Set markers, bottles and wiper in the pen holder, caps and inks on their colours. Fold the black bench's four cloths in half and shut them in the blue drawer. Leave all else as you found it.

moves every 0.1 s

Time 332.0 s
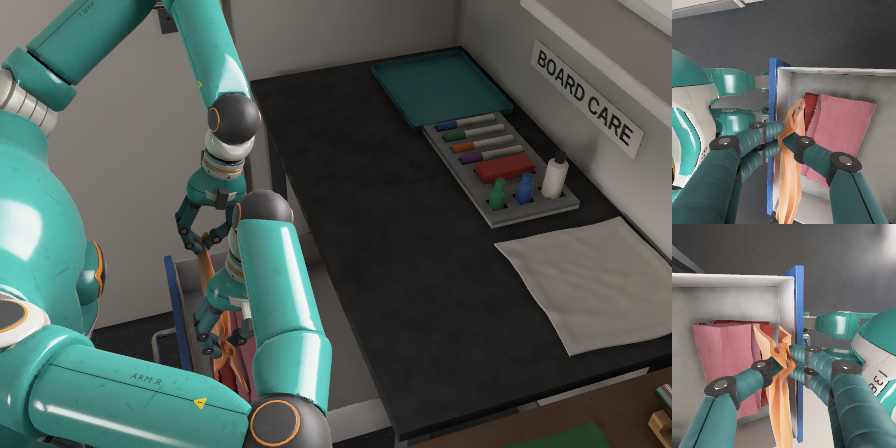C543 R460691392469595490410467471002t500491643i512511646m488510646e488638324 L445685439469595490590532529000t500507643i512492645m488492645e431596503

R495514497499500502500 L495514497
R496515498 L496515498500500502500t500483491
R496514498500500502500 L496514499
R496512498 L496512499499500501500
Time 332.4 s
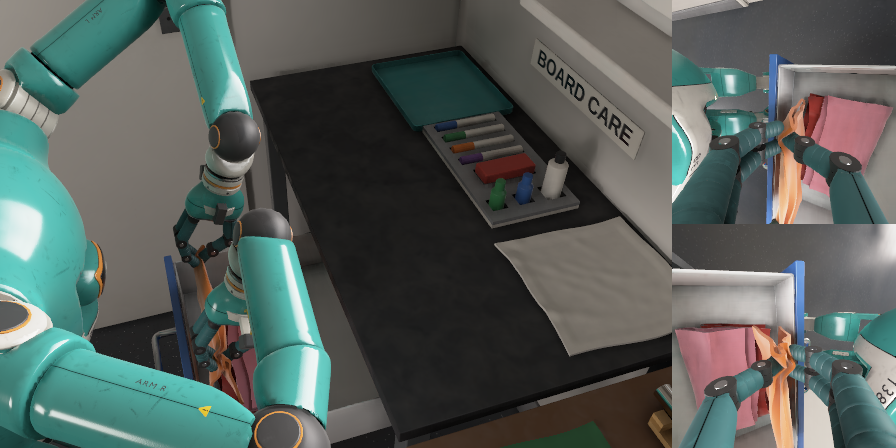C543 R458697391466594490411465472002t500491643i512511646m488511646e488642323 L444692438467594490589535529000t500507643i512492645m488492645e434600502

R497509498 L497509499
R498507499 L498507499
hold
R500501500500499501500
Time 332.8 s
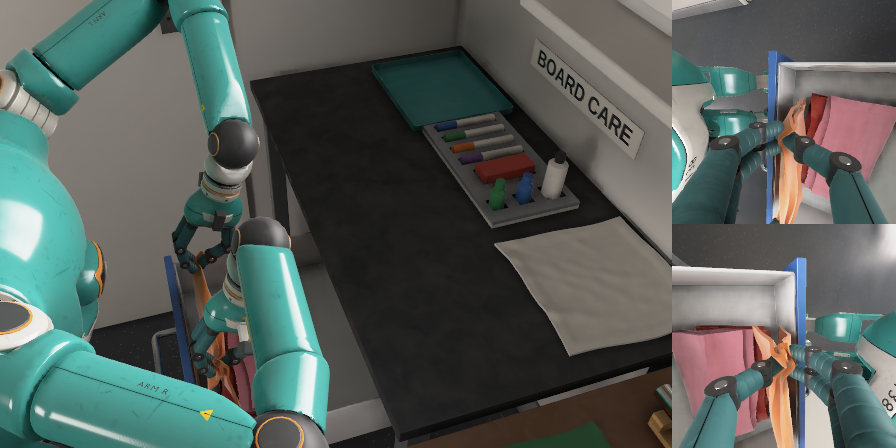C543 R458700391466594489411465472002t500492643i512511646m488511646e487644323 L443694437466594489589535528000t500507643i512492645m488492645e436601502

hold
R500500500500500500500
hold
hold
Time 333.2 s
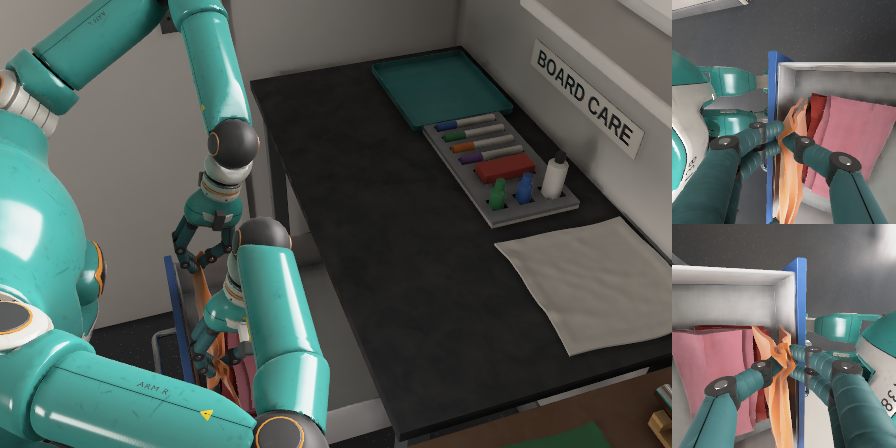C543 R458700391466593489411464471002t500492643i512511646m488511646e488644323 L443694437466594489589535528000t500507643i512492645m488492645e435601502

hold
L500500501
hold
L500500501
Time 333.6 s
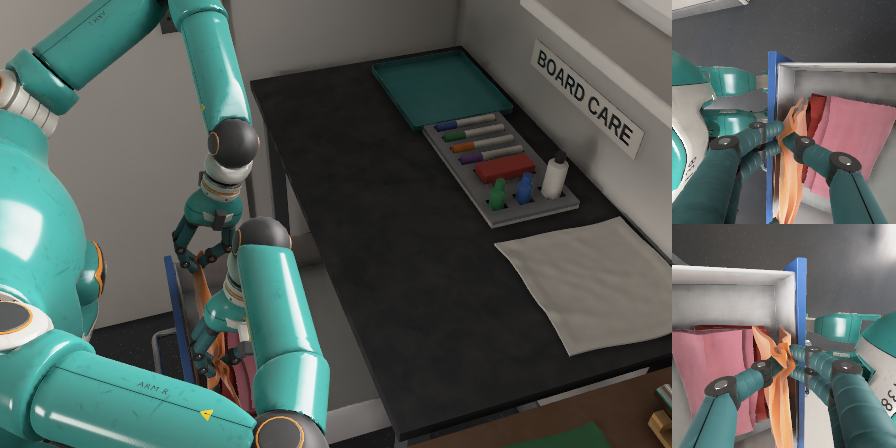C543 R458700391466593489411464471002t500492643i512511646m488511646e488644323 L443694437466594489589535528000t500507643i512492645m488492645e435601502

hold
hold
hold
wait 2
Rm500484493
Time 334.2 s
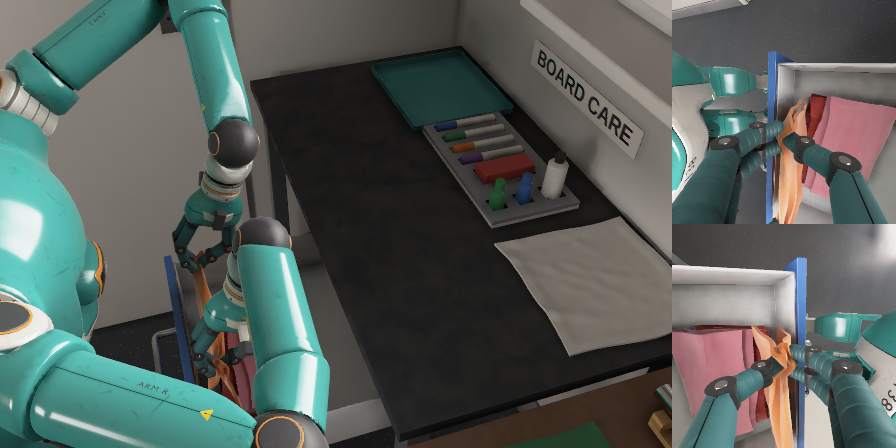C543 R458700391466593489411464471002t500492643i512511646m488511646e488644323 L443694437466594489589535528000t500507643i512492645m488492645e435601502

R501502500 L501502501500500501500
R502506500500500501500 L503505501
R503509501 L505508502500500501500
R505511501499500502500e501502503 L507510502500500501500
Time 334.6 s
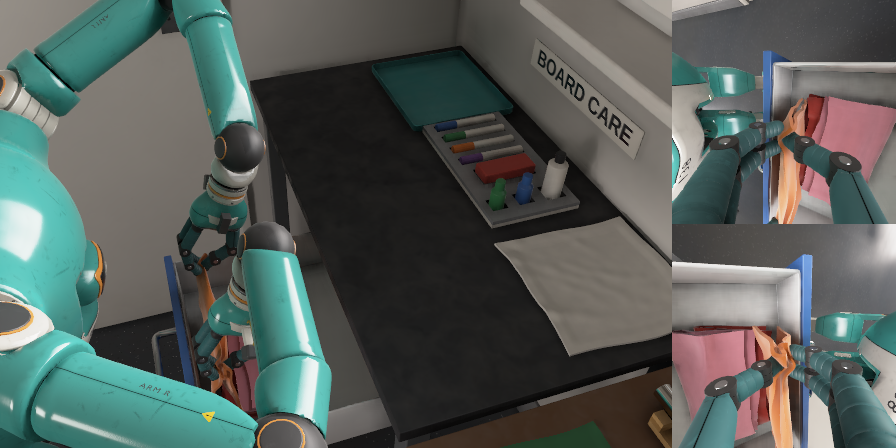C543 R459702391465593489411463472002t500492643i512511646m488511646e488645323 L445697438465593489589537528000t500507643i512492645m488492645e437603502

R508511502e501503504 L509511503500500502500
R510508503500500501500 L511510504499500502500
R511506503500500502500 L513508504
R512506504 L513507504500500501500
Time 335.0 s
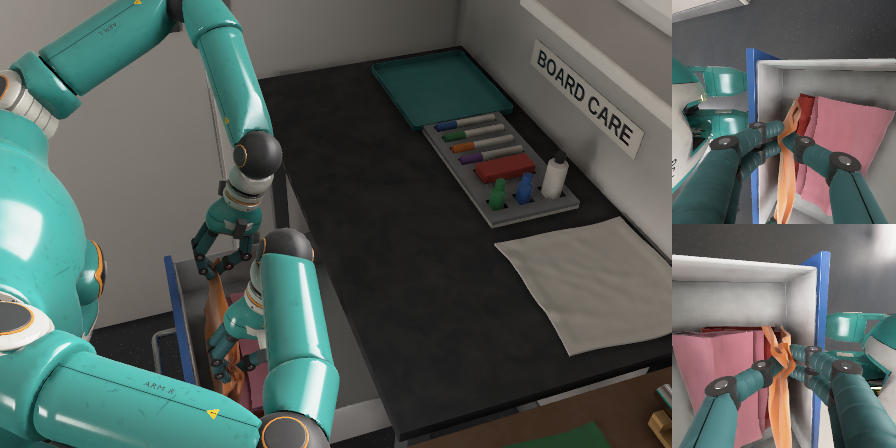C543 R463706392462592489412461472002t500492643i512511646m488511646e488647324 L450701440463592488588539528000t500507643i512492645m488492645e439608502

R513506504499499501500 L513507504500500502500
R512506503499499501500 L512508504
R511506503 L512508504
R509506503 L512509504
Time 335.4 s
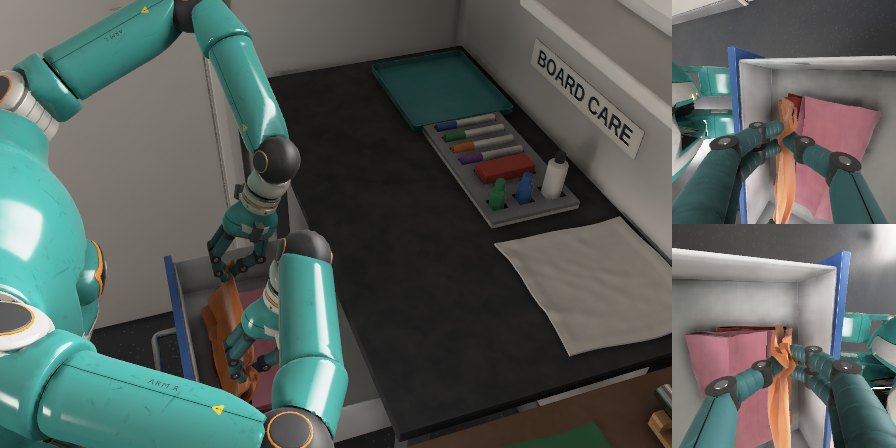C543 R468709394461591487413459472002t500492643i512511646m488511646e488649327 L455704441461591488587541528000t500507643i512492645m488492645e441612502

R509506503 L511509503e504504496
R509507503 L511510503
R509508503 L511510503
R508508502 L510510504
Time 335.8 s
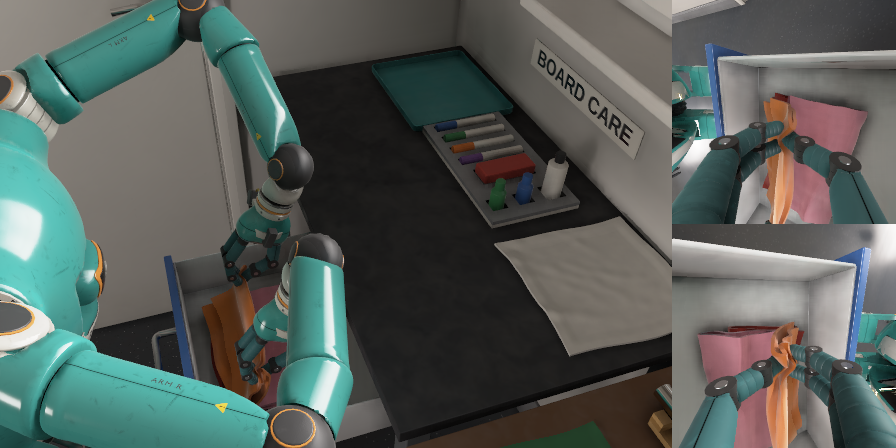C543 R472712395461591487413459472002t500492643i512511646m488511646e489650329 L460708443461591488587541528000t500507643i512492645m488492645e443615500

R507507502501500499500 L510510503500500499500
R506508502 L510512503500500498500
R506508502501500498500 L509512503501500498500
R507508502 L509512503501500498500
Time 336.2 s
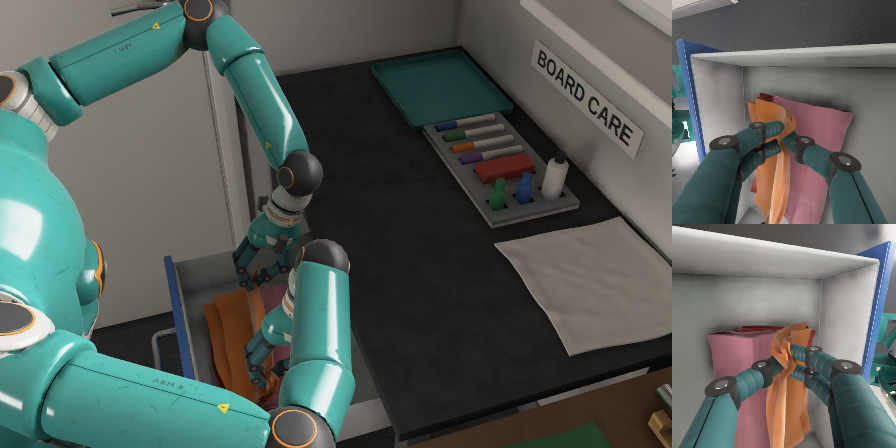C543 R475715396463592488412462472002t500492643i512511646m488511646e489652329 L464714444463592489588539528000t500507643i512492645m488492645e445619499

R506508502500500498500 L509512502501500498500
R506509502501500497500 L508512502501499497500
R506510502502500496500t500518491 L507511503501499496500
R505509502501500496500 L507511503501500496500
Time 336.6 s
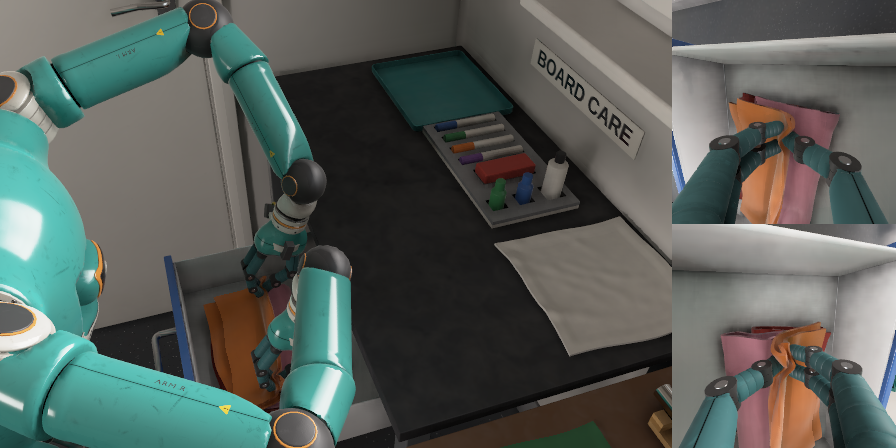C543 R478719397468594490410466471002t500492643i512511646m488511646e489654330 L468719446467594490589534529000t500507643i512492645m488492645e446621498

R503507502501500497500 L506509502501500496500
R503505501501500498500 L504507501
R502503500t500518490 L502504500500500498500
R501502500500500499500
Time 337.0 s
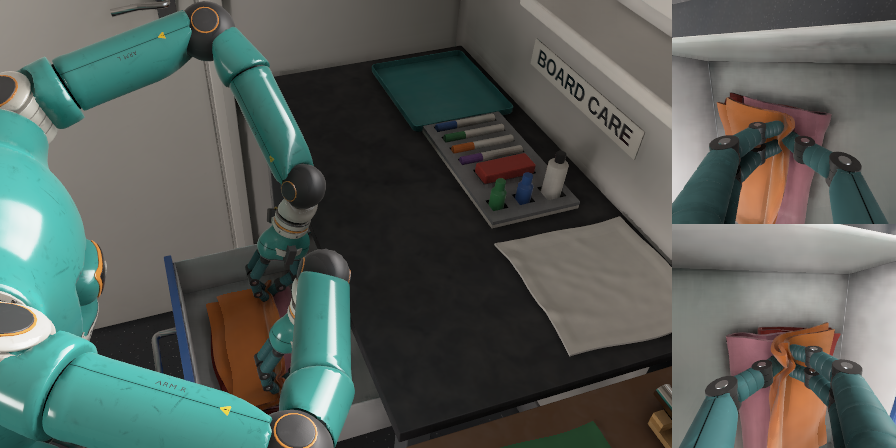C543 R479722397470595491409469471002t500492643i512511646m488511646e488654330 L469721446471595490591531529000t500507643i512492645m488492645e447622498

hold
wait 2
R500499500500499500500
R501500500500499499500t500516492i500485494m500485494 L501500501501500499500t500485492i500514494m500513494
R502501501501500498500t500507497i500491497m500492497 L501501501501500497500t500493497i500507497m500507497
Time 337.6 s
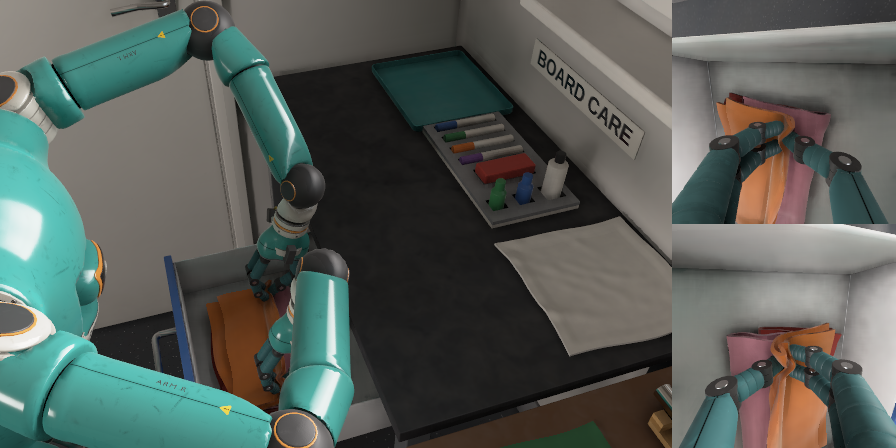C543 R479722397471595490409470471002t500492643i512511646m488511646e488654330 L469721446472595491591530529000t500507643i512492645m488492645e447622497

R502501501501500497500t500495501i500501500m500502500 L501501500501500496500t500504501i500498500m500498500
R503501500501500497500t500492502i500504501m500505501 L501501500502500495500t500508502i500495501m500495501
R503501501501500497500t500489501i500507500m500508500 L501501500502500495500t500510502i500493501m500493501
R502501501501500497500t500490501i500507500m500507500 L501501500501500496500t500509502i500493501m500493501
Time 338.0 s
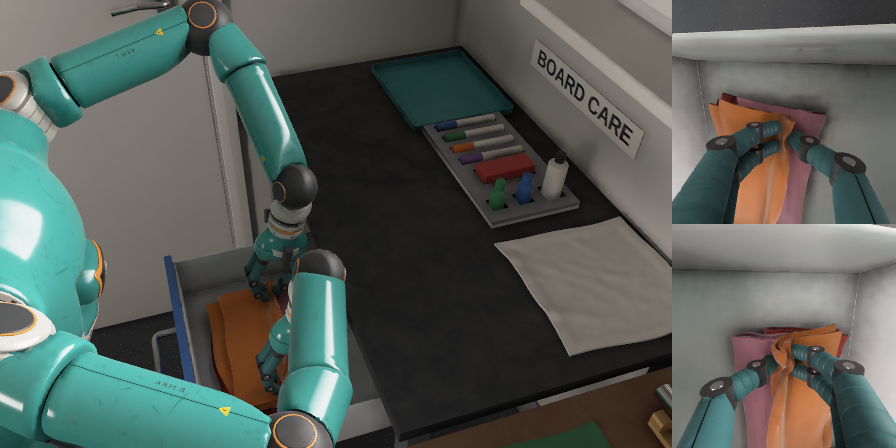C543 R481722398475597492408474470014t500484645i512515647m488515647e488654329 L470722446478597493593523530009t500514645i512488646m488488646e446619497

R502500501501500497500t500491501i500507500m500507500 L502500501501500497500
R503500501501500498500t500497500i500504500m500503500 L502500501501500497500t500502500m500498500
R503500501501500498500t500497500i500504500m500504500 L501500500501500497500t500502500i500498500m500498500
R503500501 L501500500
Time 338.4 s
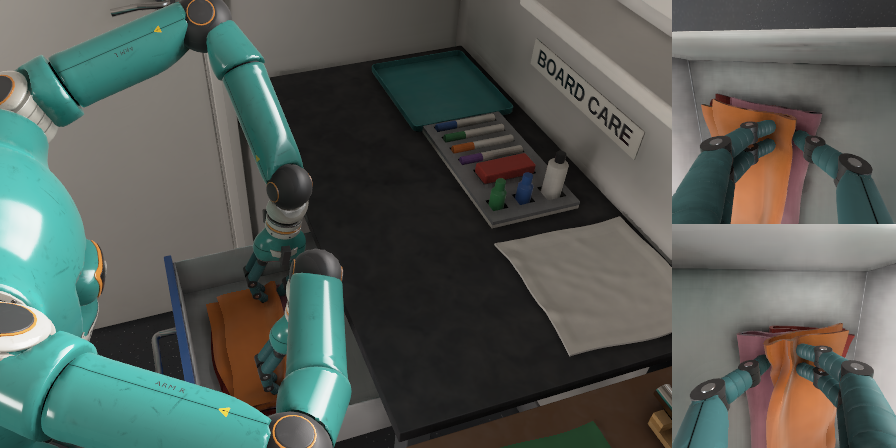C543 R482722398479598493407478470027t500477646i512522647m488521647e488654329 L471722446483598495594518530019t500519646i512483647m488483647e446618496

R503499501500500498500t500496500i500504500m500505500e501495500 L502500501500500498500t500502500i500497500m500497500
R503499501501500498500 L502500501501500498500
R503500500501500498500t500495500i500505500m500505500 L502499501501500498500t500503500i500497500m500497500
R503500500t500497500 L502500500501500498500
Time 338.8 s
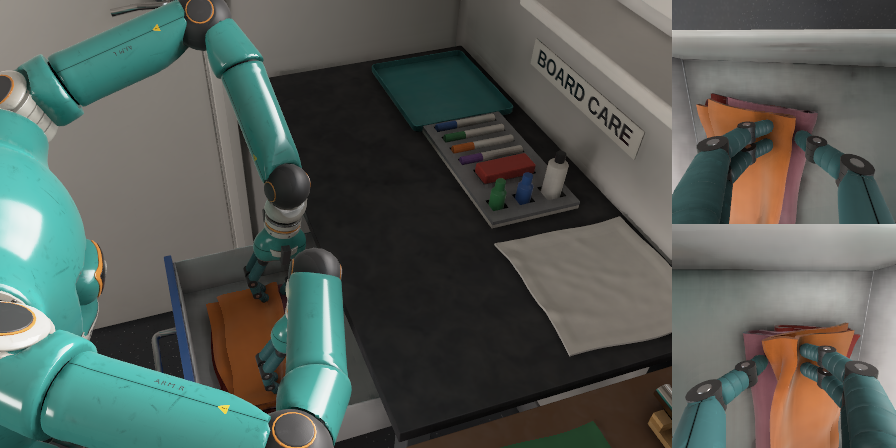C543 R483722399482598494407481470036t500473646i512526647m488526647e488653329 L472722447486599496594515530024t500521646i512480647m488480647e446617496

R502500501500500499500t500495500i500505500m500505500 L502500501501500498500t500503500i500497500m500497500
R502500501501500498500 L502500501500500498500m500497500
R503500501501500498500t500495500i500505500m500505500 L502499500500500498500t500503500i500496500m500496500
R503500501500500498500 L501499500501500498500
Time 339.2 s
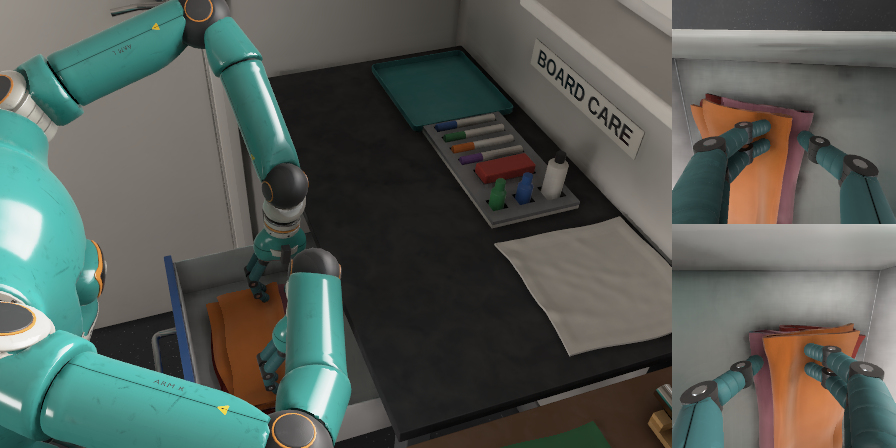C543 R484722399484599495406483470045t500468646i512530647m488531647e488652329 L473722447489599496594512530030t500524646i512477647m488477647e446616496

R503499501500500498500t500495500i500505500m500505500 L502500500501500498500t500504500i500497500m500497500
R502499501501500498500 L502500501501500498500
R502500501 L501500501500500498500
hold
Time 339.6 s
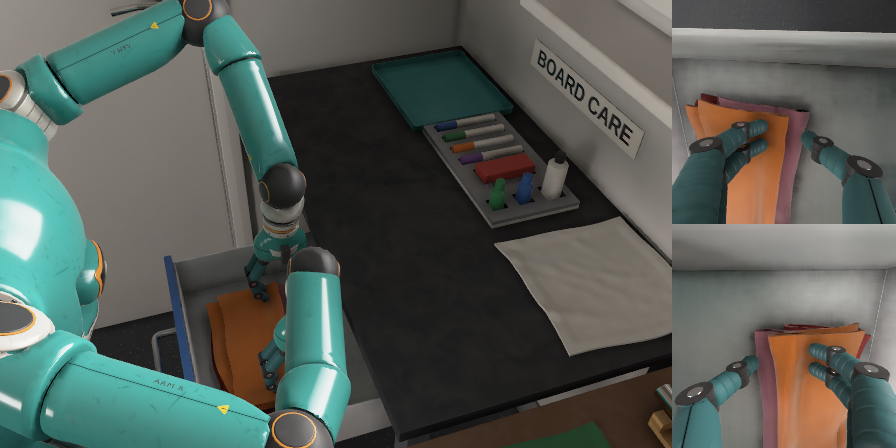C543 R486722400487599496406486469054t500464646i512535647m488535647e488652329 L473722447492600497595509531037t500528646i512474647m488474647e446615495

R500500500 L500500500
hold
hold
R500493500500500498500 L500493500501500499500
R501486500501500496500 L500486500501500498500e495485499
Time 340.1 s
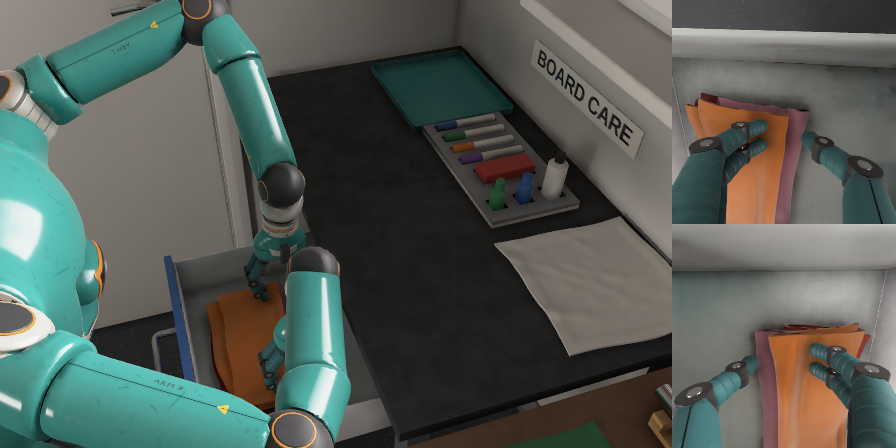C543 R486721400488599496406487469055t500463646i512535647m488535647e488652328 L473720447492600498595508531037t500528646i512474647m488474647e445614495

R501479500502500494500 L499479500501500497500
R501475500502500494500 L499475500501500496500t500502500i500497500m500498500
R503473500501500496500 L501473500
R503474501500500498500 L501474500501500499500t500503500i500497500m500497500
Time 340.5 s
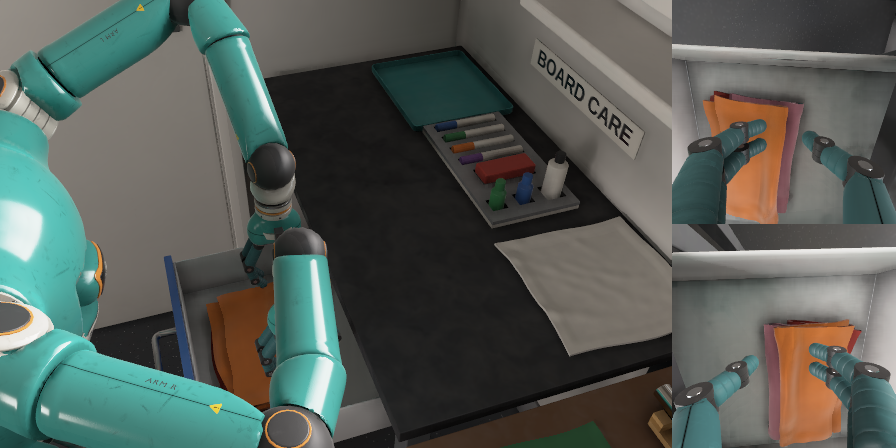C543 R486710400496600499405495469055t500463646i512535647m488535647e488646326 L473710447497600499595503531040t500529646i512472647m488473647e441605496

R504474501500500499500 L502474501i500498500m500497500
R504475501500500499500 L502474501t500503500i500497500m500497500
R504475501500500499500e500484499 L502474500500500499500m500497500
R504474501500500499500e500483500 L502474500t500503500i500497500m500497500
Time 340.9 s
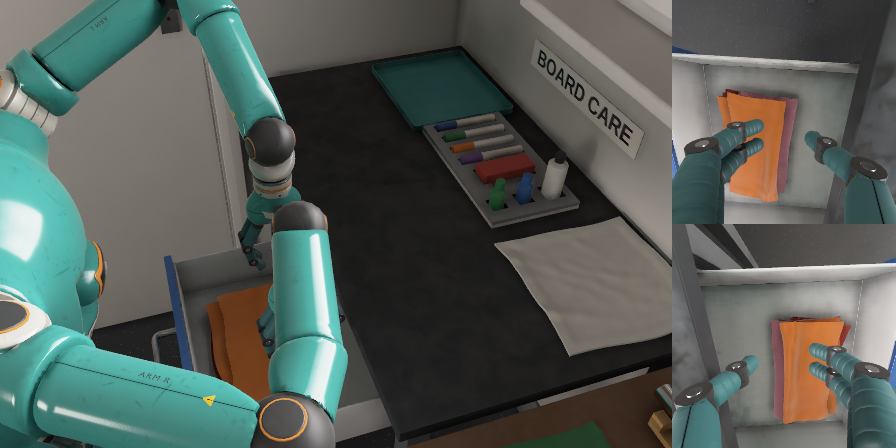C543 R488699400497600499405497469055t500463646i512535647m488535647e489640326 L474698448498600500595502531046t500532646i512469647m488470647e437599498

R504474501500500499500 L502474500t500503500i500497500m500497500
R504475501500500499500 L502475501i500497500m500497500
R504476501 L502476501500500499500t500503500i500497500m500497500
R503479501500500499500 L502479500i500497500m500497500
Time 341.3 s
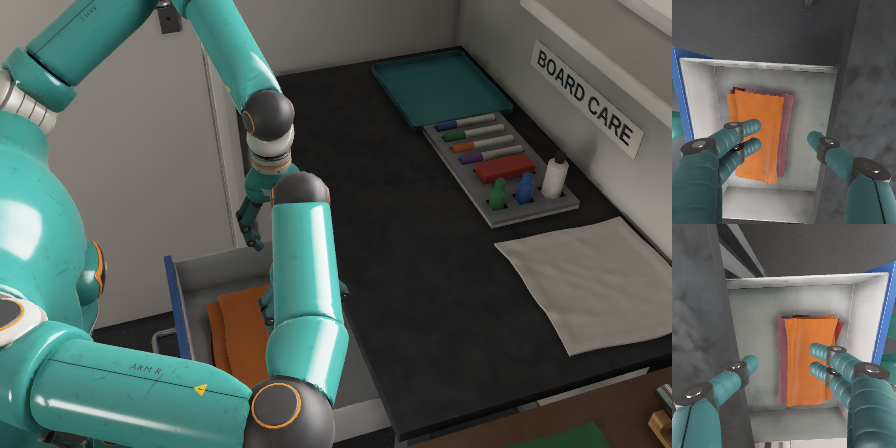C543 R490687401499600500405499469055t500463646i512535647m488535647e489634327 L475687448500600499595501531052t500535646i512466647m488467647e433595499

R502484501 L501484500e494490498
R502489501 L501489500501500500500e496492498
R501495500 L501494500
hold
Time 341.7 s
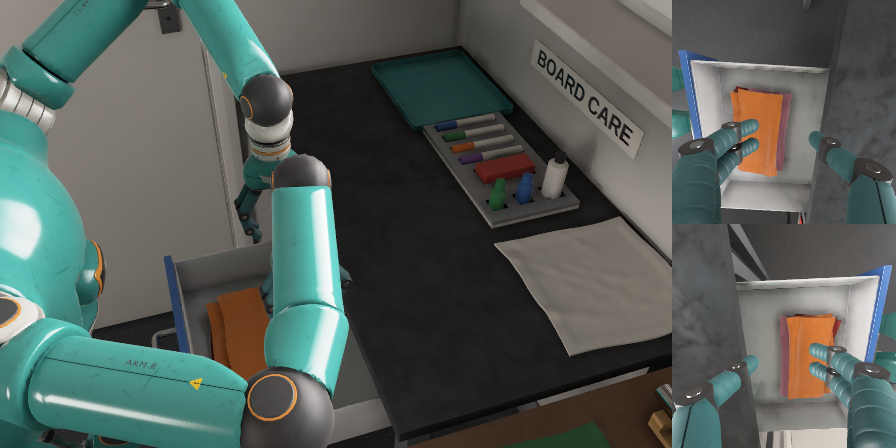C543 R490682401500600500405500469055t500463646i512535647m488535647e488632327 L475682448500600500595500531055t500536646i512465647m488465647e431592499

R500500500
hold
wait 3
R500500501
hold
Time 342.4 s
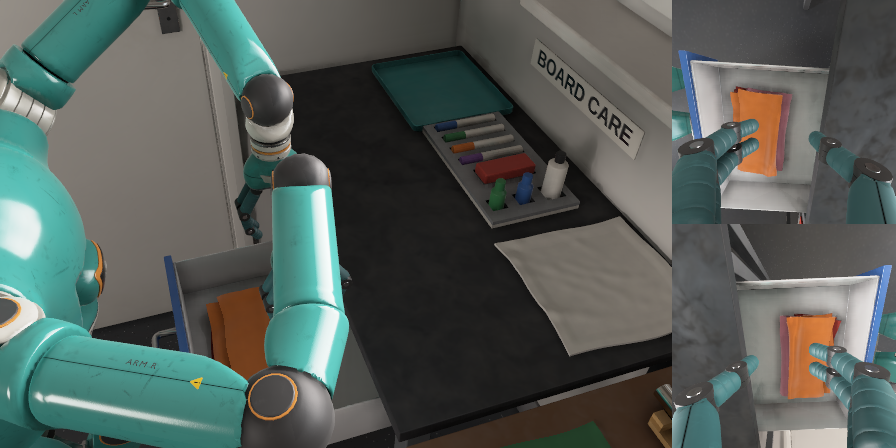C543 R490682401500600500405499469055t500463646i512535647m488535647e488632327 L475682448500600500595500531055t500536646i512465647m488465647e431592499

hold
hold
B504500504
B516498514
B532496526
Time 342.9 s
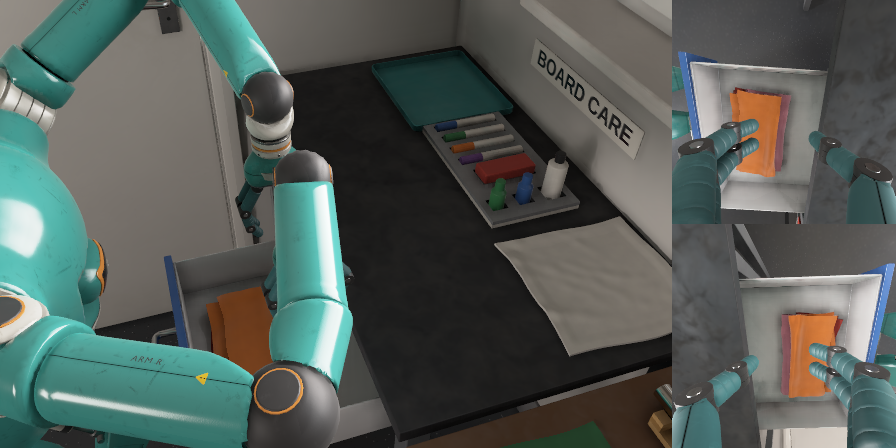C543 R492681404500600500405500468055t500463646i512535647m488535647e492632330 L476681450500600500595500532055t500536646i512465647m488465647e432592501

R504503501500500500500 B545494537
R505503501 B551493542
L501501501 B549494541
B541495535
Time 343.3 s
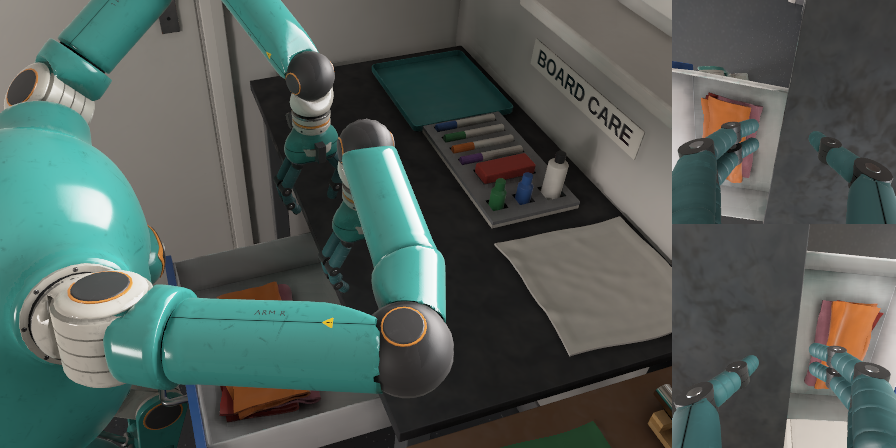C543 R513682423500600500410500456055t500463646i512535647m488535647e521632349 L492682467500600500590500544055t500536646i512465647m488465647e440592511

B528496524
B512498511
hold
hold
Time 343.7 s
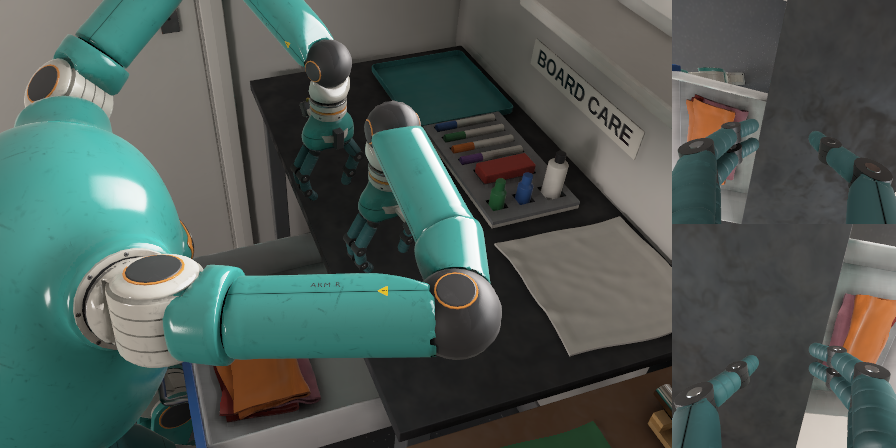C543 R519682431500600500412500452055t500463646i512535647m488535647e530632358 L496682474499600500588500548055t500536646i512465647m488465647e442592516

hold
hold
hold
hold
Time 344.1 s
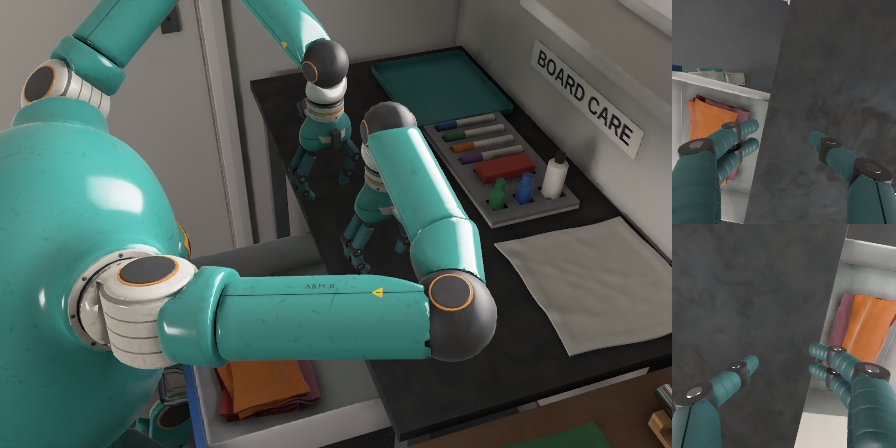C543 R519682430500600500412500452055t500463646i512535647m488535647e530632357 L495682474500600500588500548055t500536646i512465647m488465647e442592516

hold
R511501500500501500500 L504500498500501500500
R523502500500502500500 L508500496500502500500
R533503499500502500500 L512500493500502500500
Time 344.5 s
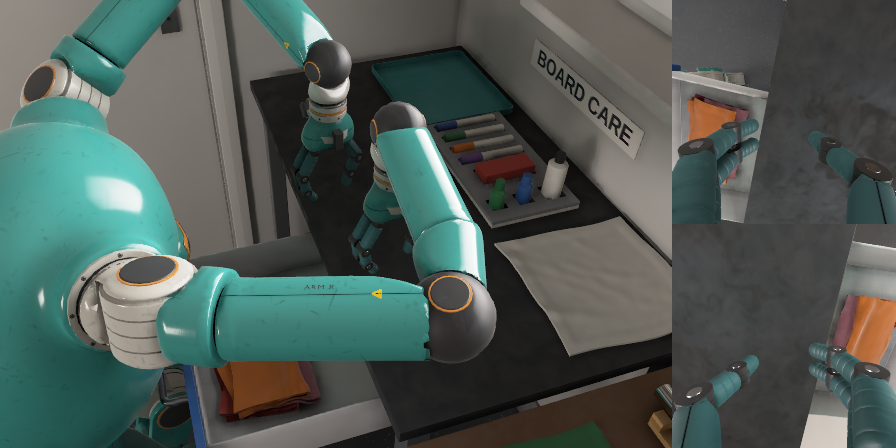C543 R523682430500600500411500454055t500463646i512535647m488535647e530632357 L497682473500600500589500546055t500536646i512465647m488465647e444592515

R539503499500503500500 L514499492500503500500
R540504499500503500500 L514499492500503500500
R540504499500503500500 L514500493500503500500
R541504500500503499500 L514500492500503500500
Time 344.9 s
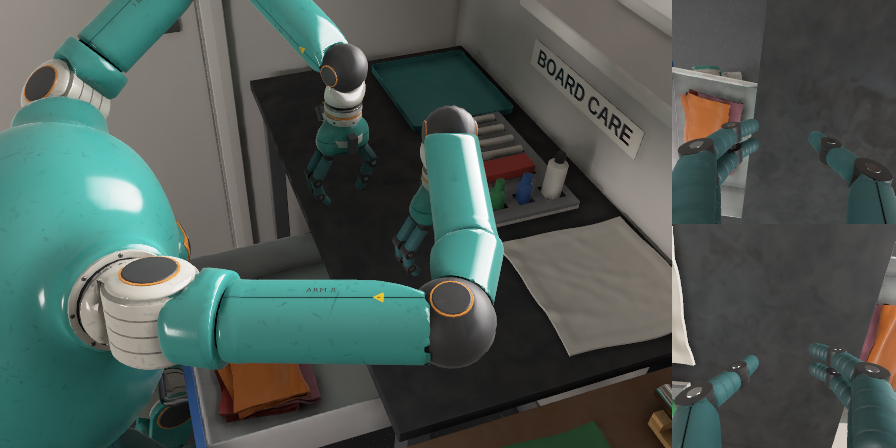C543 R541684430499600500409499458055t500463646i512535647m488535647e530634357 L503682469500600500591500542055t500536646i512465647m488465647e448594511

R541503500500503499500 L514499492500503500500
R540503499500503499500e501498510 L514499492500503499500
R540503499501503499500 L514500493500503499500
R541503500501503499500 L515499493500503500500
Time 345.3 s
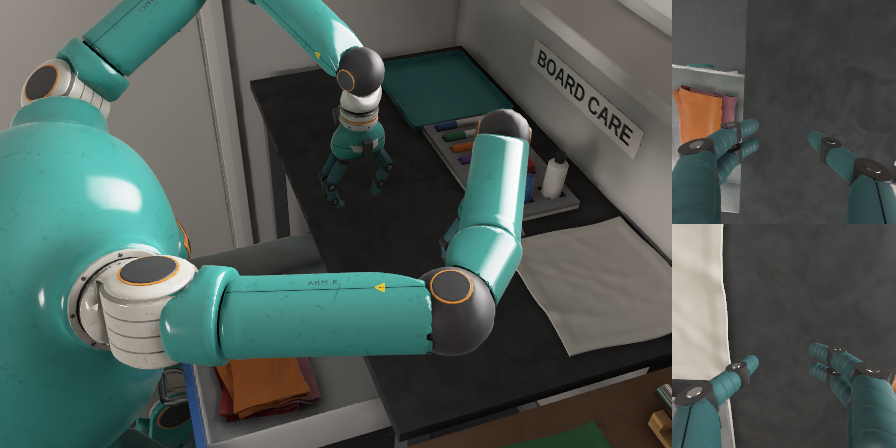C543 R559685430500600500408500462055t500463646i512535647m488535647e530634361 L509681466500600501592500538055t500536646i512465647m488465647e453596507

R541504500500503500500 L514499492499503500500
R542504500500503500500 L514499492499503500500
R541504500500503499500t500501500 L514500492500503500500
R538503499500503499500 L513500493500503499500
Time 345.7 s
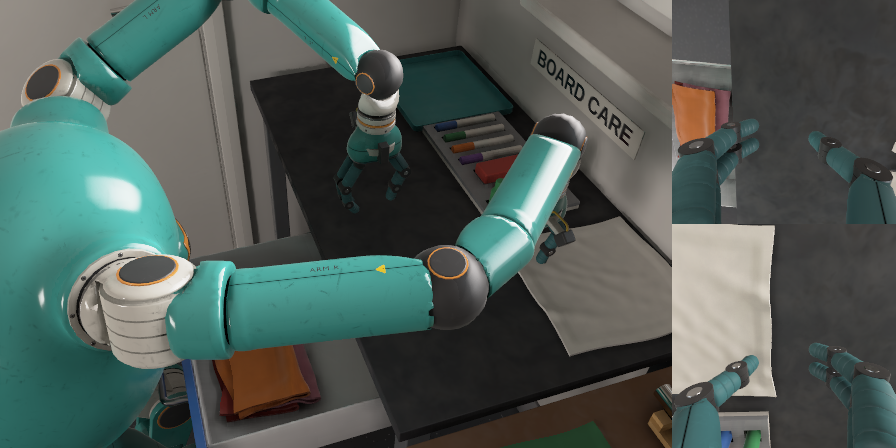C543 R577687429499600500406499466055t500463646i512535647m488535647e530636372 L516681463499600500594501534055t500536646i512465647m488465647e457600503

R533503500500502499500 L512500494500502499500
R525502501500502499500 L509499495500502500500
R518501501 L506500497
R510501500 L503500498
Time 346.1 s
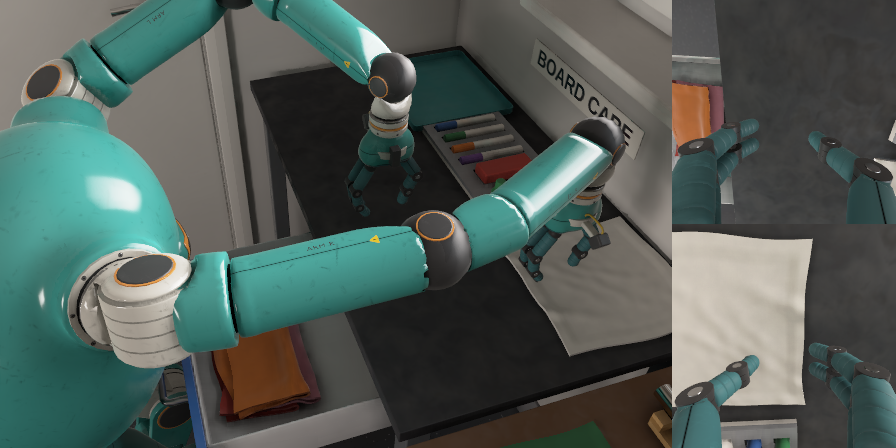C543 R588688429499600500405499469054t500464646i512535647m488535647e528636387 L520681461500600500595500531055t500536646i512465647m488465647e460601500

hold
hold
hold
hold
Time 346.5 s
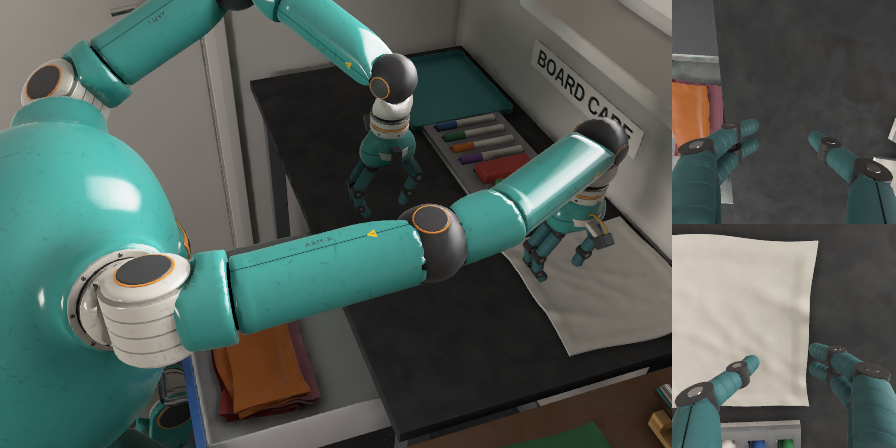C543 R589688429500600500405500469054t500464646i512535647m488535647e528636388 L520681460500600500595500531055t500536646i512465647m488465647e460602500

hold
hold
R500500499
hold
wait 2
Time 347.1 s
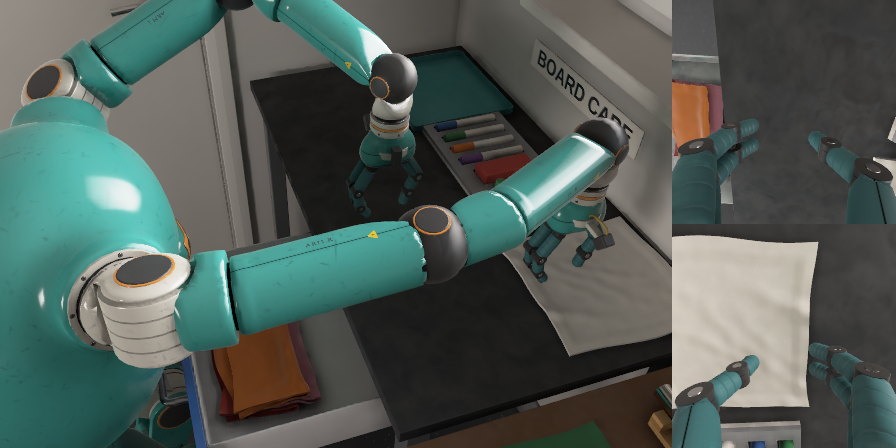C543 R589688429500600500405500469054t500464646i512535647m488535647e528636387 L520681460500600500595500531055t500536646i512465647m488465647e460602500

R500508499i500499500m500499500
R500516498500500499500t500501500
R501518497t500505499i500497499m500497499
R501515497t500501500i500499500m500499500
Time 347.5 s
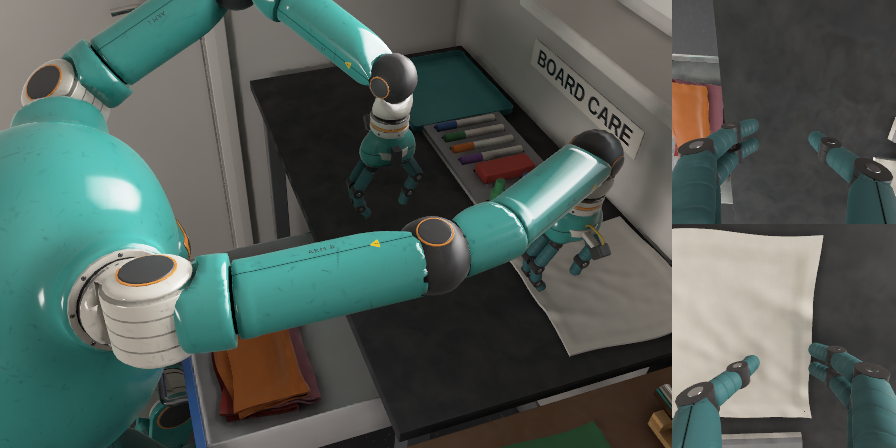C543 R590693428501600500405501469052t500465646i512534647m488534646e528639385 L520681460500600500595500531055t500536646i512465647m488465647e460602500

R500510499
R500507500
R500505500
R500504500
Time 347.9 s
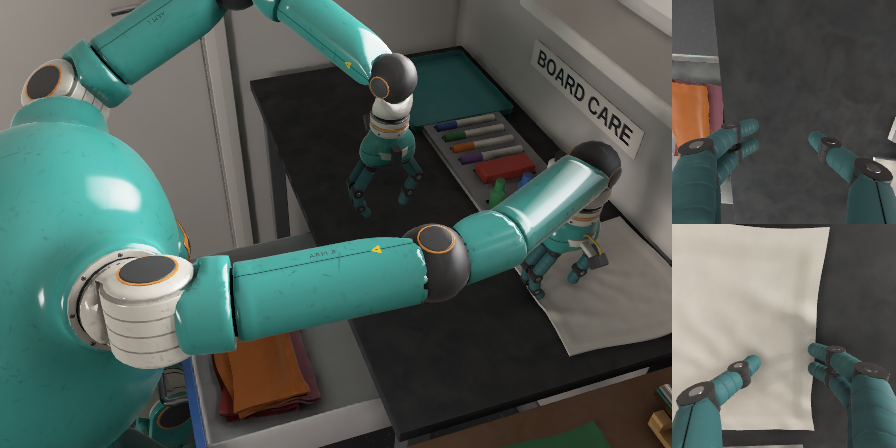C543 R590697428501600500405501469051t500465646i512534647m488534647e529641384 L520681460500600500595500531055t500536646i512465647m488465647e460602500

R500504500
R500504500
hold
hold
Rt500504500i500497500m500498500
